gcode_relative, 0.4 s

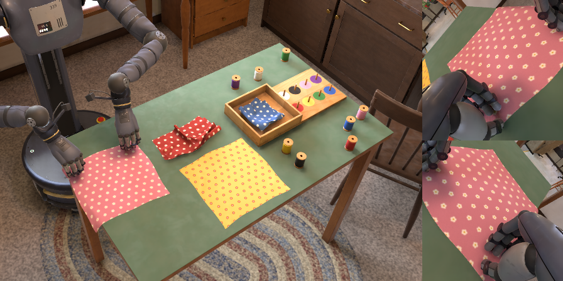R 607 -182 15, 1 0 -100, 94 33 1, 12, tips 15 33 124, 21 60 125, 4 61 125, -13 61 121, -28 63 110. L 609 7 15, 1 -1 -100, -94 35 -1, 11, tips 14 -34 124, 21 -60 125, 4 -60 125, -13 -61 122, -28 -63 109. Base. Camera 1648 -447 1310, -51 42 -75, 60 80 4

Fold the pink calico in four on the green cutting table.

T1 G91 G1 X4.1 Y0.4 Z11.8 A0.0 B0.1 C0.0 S12.3
T1 M100 (index) 0.0 1.0 0.0
T2 G91 G1 X6.2 Y0.2 Z11.9 A0.0 B0.0 C0.0 S13.8
T2 M100 (thumb) 0.8 1.0 -0.7
